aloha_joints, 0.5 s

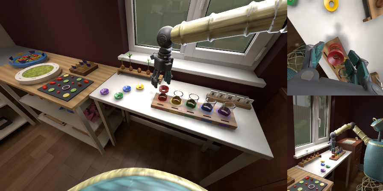R joints 131 21 61 105 -55 -72 29, 659 42 937, 0 0 -100, 63 -78 -1, 73. Torso joints 442. Base. Camera 131 18 1297, 73 17 -67, 23 -97 0
[2.278, 0.362, 1.065, 1.825, -0.953, -1.249, 0.512, 0.65, 0.442, 0.000, 0.000, 0.000]

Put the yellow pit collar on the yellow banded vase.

[2.180, 0.157, 1.062, 1.596, -0.936, -1.231, 0.607, 0.69, 0.442, 0.000, 0.000, 0.000]
